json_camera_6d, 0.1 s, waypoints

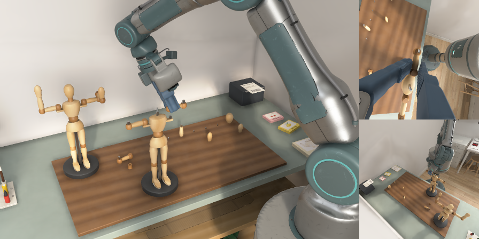R -18 -38 1130, 41 80 43, 35 30 -89, 18. Camera 844, 0 -86 -51
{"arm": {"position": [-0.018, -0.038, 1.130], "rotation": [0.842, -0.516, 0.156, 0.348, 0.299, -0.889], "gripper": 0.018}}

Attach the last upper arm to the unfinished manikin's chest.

{"arm": {"position": [-0.018, -0.031, 1.136], "rotation": [0.842, -0.518, 0.154, 0.349, 0.304, -0.886], "gripper": 0.015}}
